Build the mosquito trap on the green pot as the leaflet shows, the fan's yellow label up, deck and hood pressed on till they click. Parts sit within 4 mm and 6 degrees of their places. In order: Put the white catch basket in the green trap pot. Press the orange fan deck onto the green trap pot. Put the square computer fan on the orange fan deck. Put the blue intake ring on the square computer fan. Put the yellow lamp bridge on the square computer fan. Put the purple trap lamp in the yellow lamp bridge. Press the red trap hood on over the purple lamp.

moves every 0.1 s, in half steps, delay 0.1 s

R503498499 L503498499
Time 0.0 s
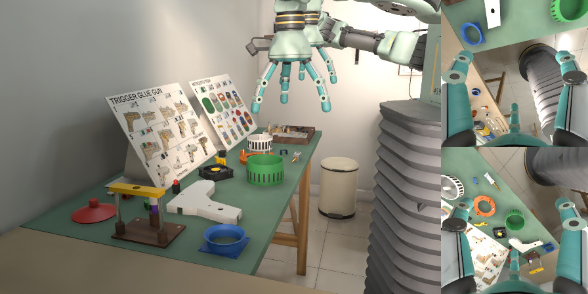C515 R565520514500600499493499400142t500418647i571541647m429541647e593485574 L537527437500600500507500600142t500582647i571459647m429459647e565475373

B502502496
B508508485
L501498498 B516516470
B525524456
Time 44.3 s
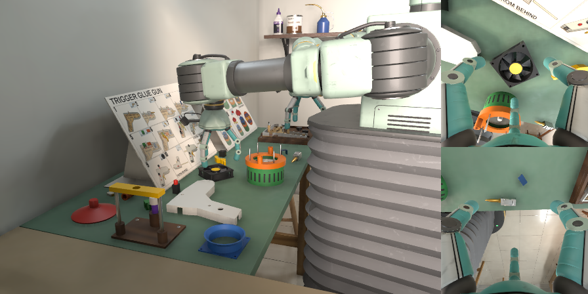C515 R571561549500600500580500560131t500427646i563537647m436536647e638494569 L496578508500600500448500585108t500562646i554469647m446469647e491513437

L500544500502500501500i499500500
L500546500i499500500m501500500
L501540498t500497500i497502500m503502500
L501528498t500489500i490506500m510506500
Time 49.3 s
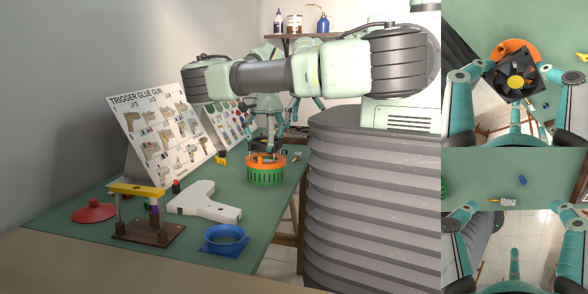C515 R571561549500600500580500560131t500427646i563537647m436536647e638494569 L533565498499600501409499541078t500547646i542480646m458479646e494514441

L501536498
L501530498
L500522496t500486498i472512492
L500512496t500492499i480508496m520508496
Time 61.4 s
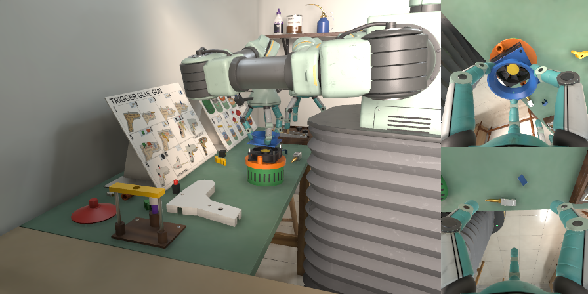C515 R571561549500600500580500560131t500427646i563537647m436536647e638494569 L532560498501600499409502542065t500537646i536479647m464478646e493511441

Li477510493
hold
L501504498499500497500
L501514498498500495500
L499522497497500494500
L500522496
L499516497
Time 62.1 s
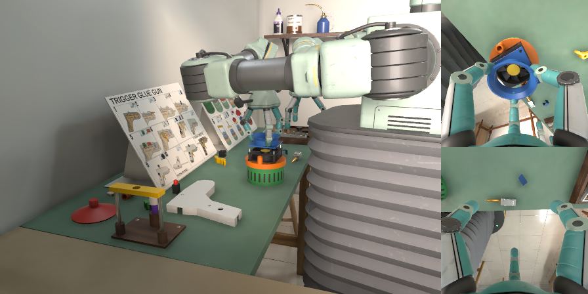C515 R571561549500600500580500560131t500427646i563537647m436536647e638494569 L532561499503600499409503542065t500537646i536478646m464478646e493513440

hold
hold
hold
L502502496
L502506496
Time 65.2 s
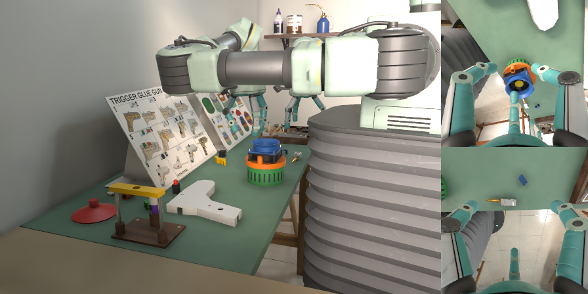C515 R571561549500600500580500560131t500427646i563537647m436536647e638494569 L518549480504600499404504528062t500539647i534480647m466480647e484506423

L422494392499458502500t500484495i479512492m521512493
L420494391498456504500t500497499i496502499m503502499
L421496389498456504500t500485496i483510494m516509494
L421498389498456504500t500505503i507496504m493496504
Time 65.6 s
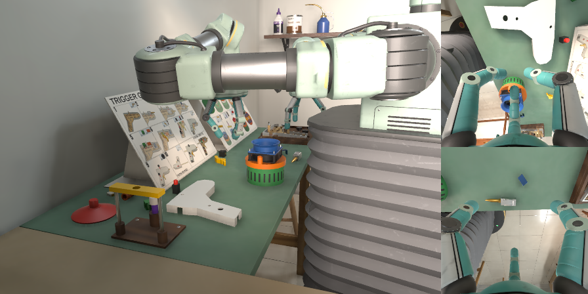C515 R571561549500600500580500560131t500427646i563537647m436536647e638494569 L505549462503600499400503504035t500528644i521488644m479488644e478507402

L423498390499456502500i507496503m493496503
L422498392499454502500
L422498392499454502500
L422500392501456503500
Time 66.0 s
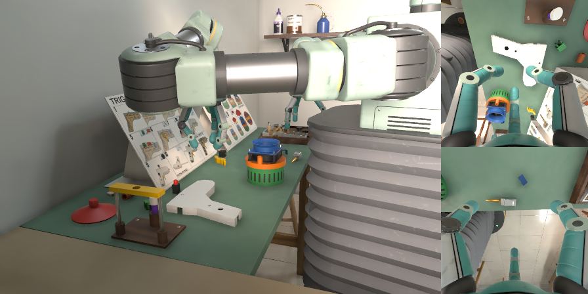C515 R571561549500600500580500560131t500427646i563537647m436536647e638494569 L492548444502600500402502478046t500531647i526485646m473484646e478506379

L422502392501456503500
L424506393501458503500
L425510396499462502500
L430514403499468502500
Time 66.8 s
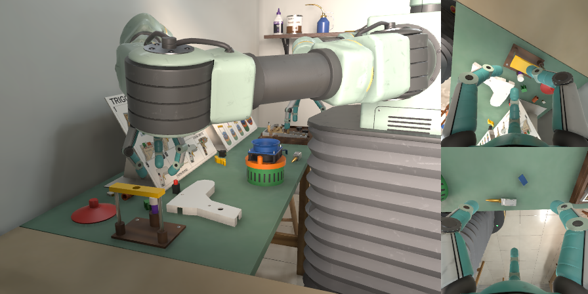C515 R571561549500600500580500560131t500427646i563537647m436536647e638494569 L469553413501600500420501441047t500532647i527484647m472484646e488507347

L497510494
hold
hold
hold
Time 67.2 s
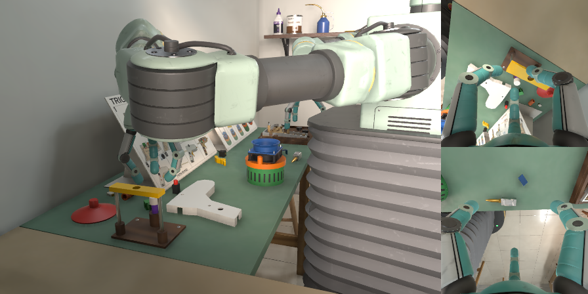C515 R571561549500600500580500560131t500427646i563537647m436536647e638494569 L467555411500600500421500438047t500532647i527484647m472484646e489508345

hold
hold
L503496499
L504496500
hold
hold
L502498501
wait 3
L499510497500498500500t500497499i497502499m503502499
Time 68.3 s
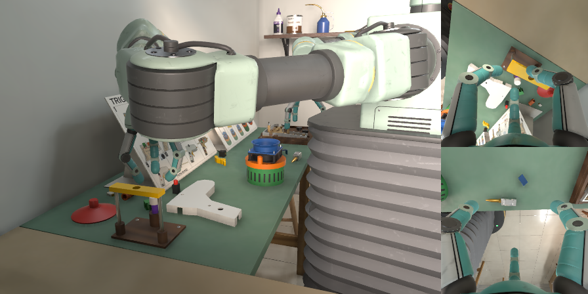C515 R571561549500600500580500560131t500427646i563537647m436536647e638494569 L468555412500600500421500438047t500532647i527484647m472484646e488508345

L499522497t500492497i491505497m509505497
L497536496t500497499i497502499m503502499
L499542497502498501500t500493498i492505497m508505497
L501536498t500504502i504498502m496498502
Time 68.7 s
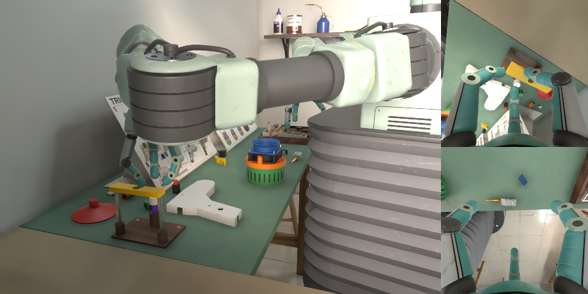C515 R571561549500600500580500560131t500427646i563537647m436536647e638494569 L467558411500600500422500438035t500526645i522487645m478487645e489510345

L503526499
L503512499500500500500
hold
hold
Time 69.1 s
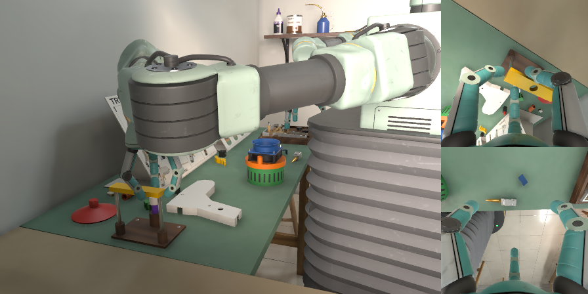C515 R571561549500600500580500560131t500427646i563537647m436536647e638494569 L467563411500600501422500437042t500530647i525486646m475486646e489512344

Lt500495500i496502500m504502500
hold
Lt500494500i496503500m504502500
Lt500494500i496503500m504502500
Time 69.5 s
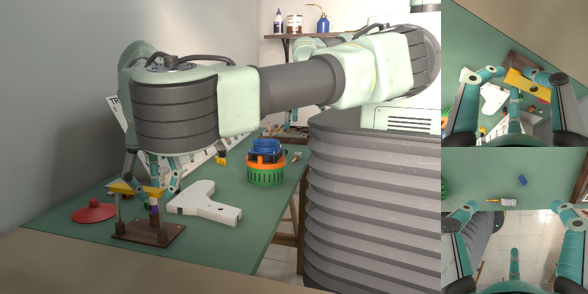C515 R571561549500600500580500560131t500427646i563537647m436536647e638494569 L467564411500600500422500437036t500526647i522487647m477487647e489512344

Lt500495500i496503500m504502500
Lt500494500i495502500m504503500
Lt500499500i499500500m501501500
Lt500491496i490506495m511507495
Lt500484491i480512488m521512488
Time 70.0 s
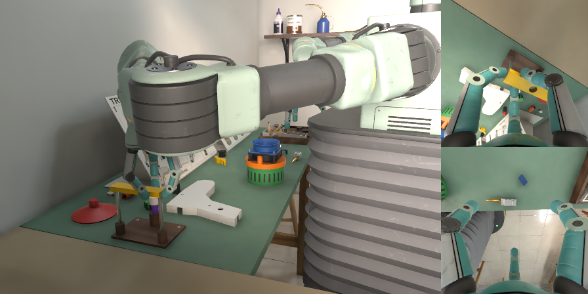C515 R571561549500600500580500560131t500427646i563537647m436536647e638494569 L467563411500600500422500437029t500521648i519489647m479488647e489512344

Lt500478488i474515482m527516482
Li475514484m526516483
Li476514485
hold
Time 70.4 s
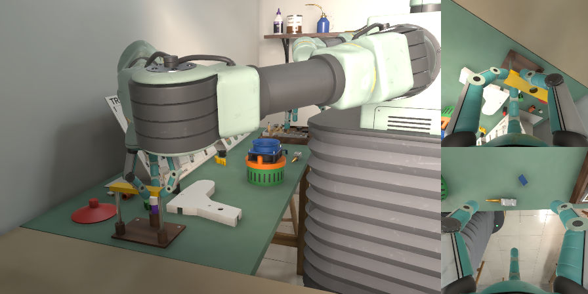C515 R571561549500600500580500560131t500427646i563537647m436536647e638494569 L467564411500600500422500437024t500519646i517490645m482488646e489512344

hold
L503486499
L503472499
L502456501
L502446501
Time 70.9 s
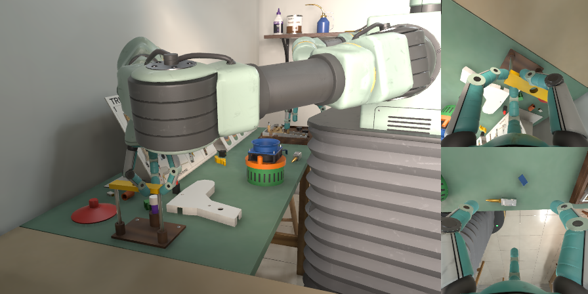C515 R571561549500600500580500560131t500427646i563537647m436536647e638494569 L467561411500600500422500437024t500519646i516491645m482488646e489512344

L504440502500504500500
L508436507500508500500m525517484
L519434519500520500500i478513487
L532432538500532500500
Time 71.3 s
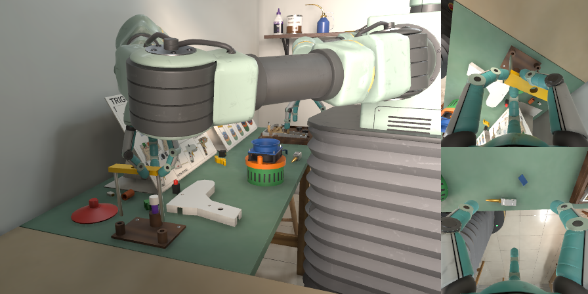C515 R571561549500600500580500560131t500427646i563537647m436536647e638494569 L467553412500600500421500438023t500519646i516491645m482488646e488508345

L550434559500542500500
L562438575500546500500
L571448584500546500500
L574454590500546500500i478512487m524518484
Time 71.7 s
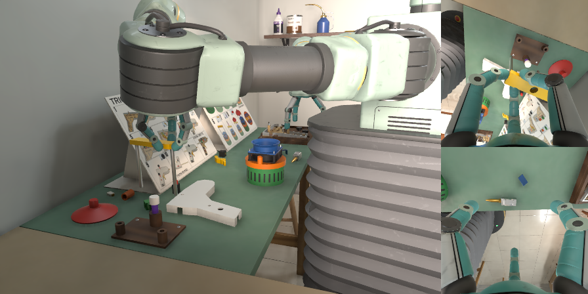C515 R571561549500600500580500560131t500427646i563537647m436536647e638494569 L476541422500600500409500459023t500519646i516491645m482488646e485502353

L576462591500546500500
L576466591500546500500
L578470592501546498500
L578472592501546498500
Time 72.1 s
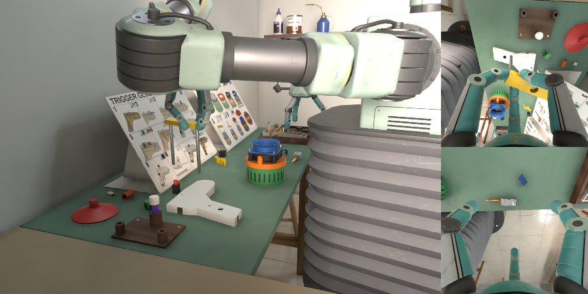C515 R571561549500600500580500560131t500427646i563537647m436536647e638494569 L488535437500600500401500485023t500519646i515491645m481489646e480498369

L577474594501546498500
L577474594502546501500e498482622
L578476592502546501500e504486623
L578476592502546501500
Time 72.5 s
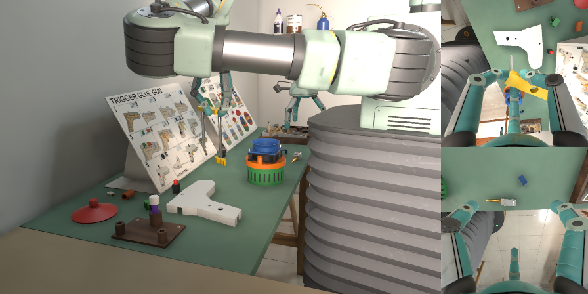C515 R571561549500600500580500560131t500427646i563537647m436536647e638494569 L501531454500600500401500513023t500519646i515491645m481489646e478494388

L578480592501546498500
L578482592501546498500i479513487m525518483
L578486592501546498500
L576492591502546501500
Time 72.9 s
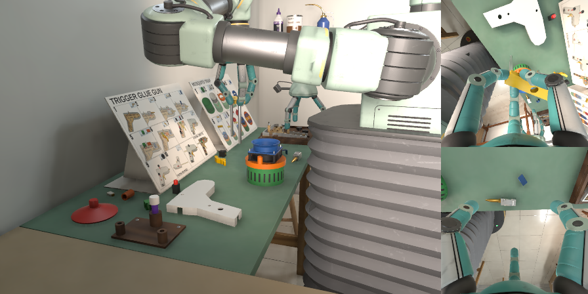C515 R571561549500600500580500560131t500427646i563537647m436536647e638494569 L514528470501600500408501539023t500519646i516491645m481489646e481490409

L571504586502546501500
L566514576503546499500
L549524556501546498500
L531528535501544498500
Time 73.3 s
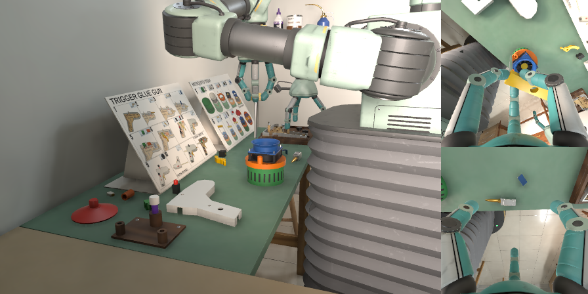C515 R571561549500600500580500560131t500427646i563537647m436536647e638494569 L526529485501600500422501562023t500519646i516491645m481489646e487488427

L516526518500540500500
L506520506502532501500i480512488m524519483
L504510500502520501500
hold
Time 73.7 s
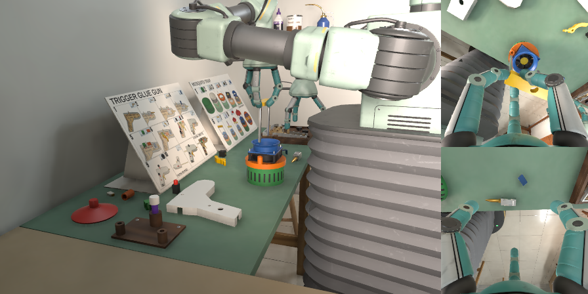C515 R571561549500600500580500560131t500427646i563537647m436536647e638494569 L528534489500600499438501578023t500519646i516491645m481489646e489489432

L502498496
hold
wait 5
L498498495
hold
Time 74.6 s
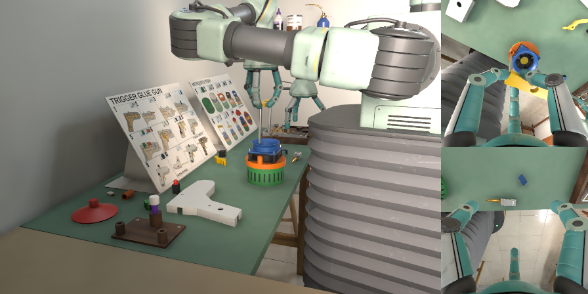C515 R571561549500600500580500560131t500427646i563537647m436536647e638494569 L529534489500600500439500579023t500519646i516491645m481489646e489489432

hold
Lt499479489i481512489m525519482
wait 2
L501506494505504496500
L499516493508508493500
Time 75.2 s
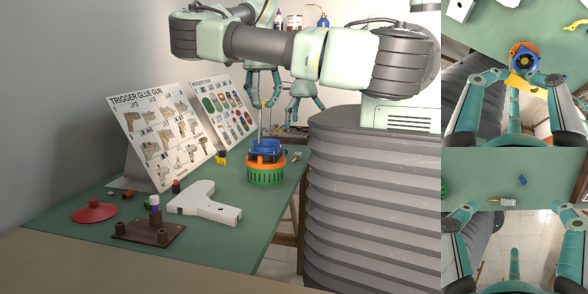C515 R571561549500600500580500560131t500427646i563537647m436536647e638494569 L528534488500600500439500579023t500519646i516491645m481489646e489489432

L499530493e485546485
L498536495
L502536496
L502534496
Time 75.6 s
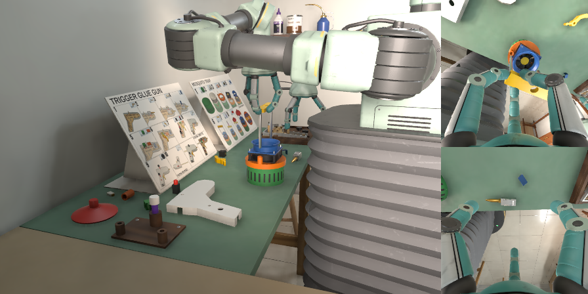C515 R571561549500600500580500560131t500427646i563537647m436536647e638494569 L528538488504600503442499582023t500519646i516491645m481489646e487495430

L502528496
L499522497
L499512497t499479489i482511490
hold
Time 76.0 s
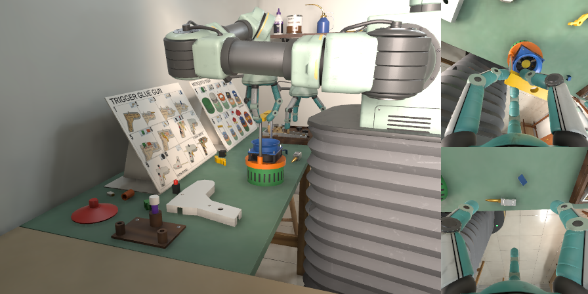C515 R571561549500600500580500560131t500427646i563537647m436536647e638494569 L528544488503600503442499582023t500519646i516491645m481489646e487499430

hold
Lt499479489m525520481
hold
Lt499479489
L502502496t499480489m525520482
L502512496
L501518498t499480489i483511490
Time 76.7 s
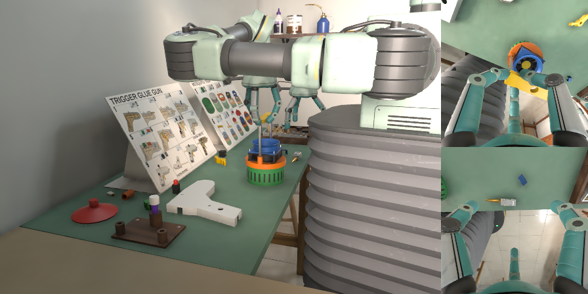C515 R571561549500600500580500560131t500427646i563537647m436536647e638494569 L528545488503600503442499581023t500519646i516491645m481489646e487500430

L501520498t499479489m526520481
L499514497t499489495i491506496m514511492
Lt500499500i499500500m501500500
Lt500501500i501499500m499499500
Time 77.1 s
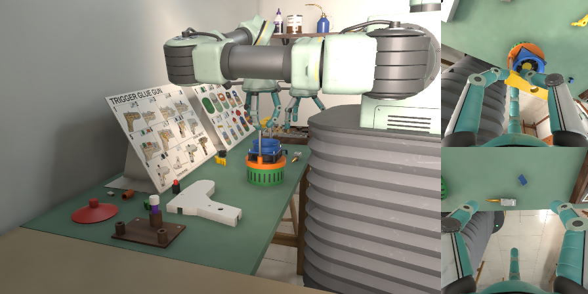C515 R571561549500600500580500560131t500427646i563537647m436536647e638494569 L528548488503600503442499581024t500520646i516491645m481489646e487502430

Lt500502500i502499500m498499500
Lt500503500i503498500m497499500
Lt500507500i507496500m495497500
Lt500507500i507496501m494497500
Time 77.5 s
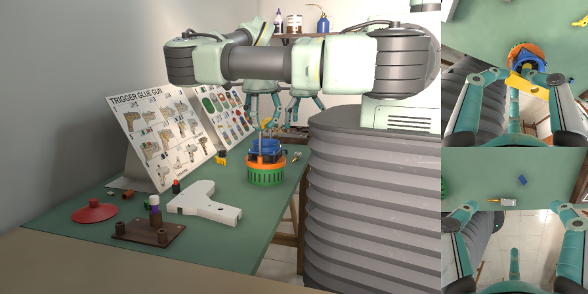C515 R571561549500600500580500560131t500427646i563537647m436536647e638494569 L528549488503600503442499581029t500522646i518490646m479487646e486503429

Lm497499500
hold
Li502499500
hold
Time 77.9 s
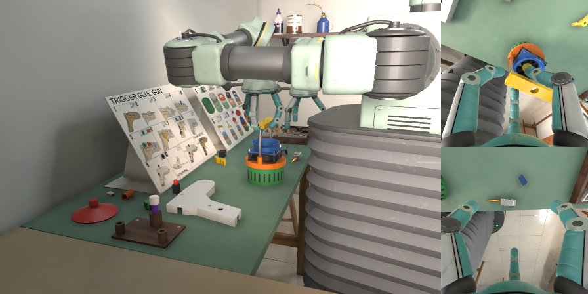C515 R571561549500600500580500560131t500427646i563537647m436536647e638494569 L528549488503600503442499581042t500529646i524486646m474485646e486503429

hold
L501484498
L501470498
L500450496
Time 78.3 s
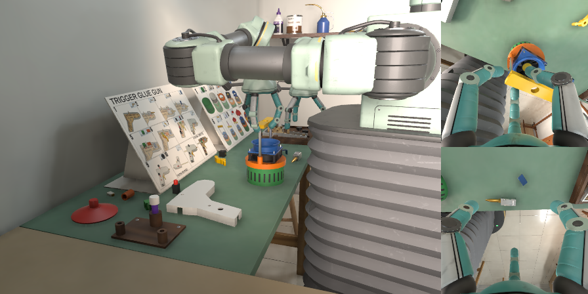C515 R571561549500600500580500560131t500427646i563537647m436536647e638494569 L528548488503600503442499581043t500529646i526485646m474486646e486502429

L497442494m501500500
L484448480t500496499i495503499m505502499
L464464465t500500501i500500501m500499500
L438486442t500500501m500500501
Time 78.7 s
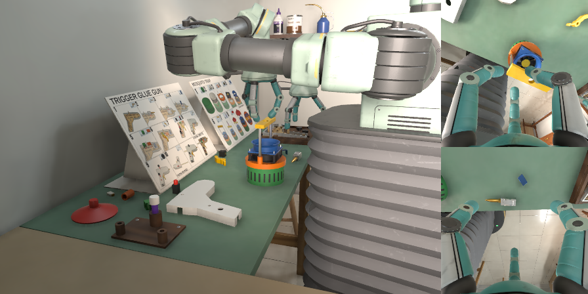C515 R571561549500600500580500560131t500427646i563537647m436536647e638494569 L527540487503600503442499581041t500529646i525486646m475486646e487496429

L418502424i502499501m498499501e464508403
L405516410e463516387
L403524406499500502500e467522380
L403528406
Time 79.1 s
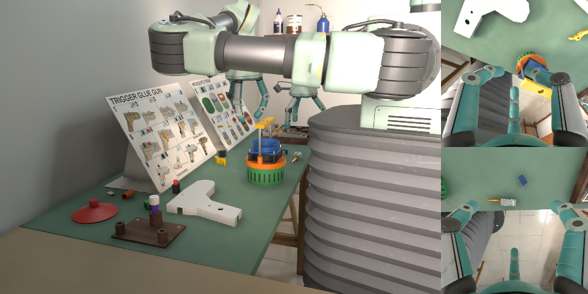C515 R571561549500600500580500560131t500427646i563537647m436536647e638494569 L515540476504600504442499581042t500529647i525486647m475485647e481496414

L404534409
L404536409496500503500
L404538409
L404538409
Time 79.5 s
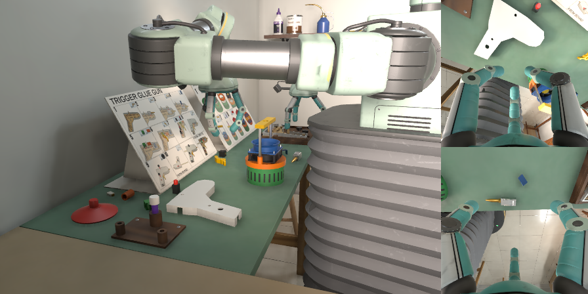C515 R571561549500600500580500560131t500427646i563537647m436536647e638494569 L499545461503600503442499582042t500529647i525486647m475485647e477499393

L404538409499500502500
L405540410498500504500
L405544410
L408548414
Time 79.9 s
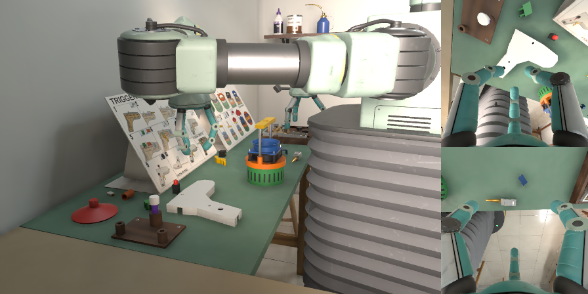C515 R571561549500600500580500560131t500427646i563537647m436536647e638494569 L484551448502600502442500582042t500529647i525486647m475485647e478501375

L414550419
L432546436499500502500
L452540454
L472530471
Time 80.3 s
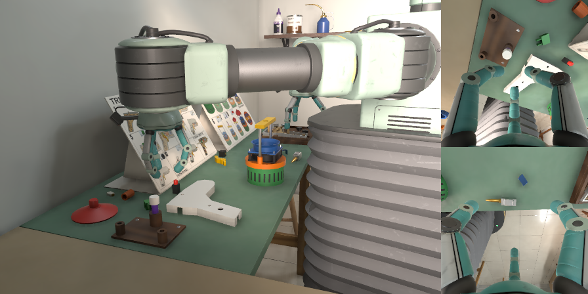C515 R571561549500600500580500560131t500427646i563537647m436536647e638494569 L467561432501600501442500581042t500529647i525486647m475485647e481505363

L485520485499500502500
L497512494
hold
hold
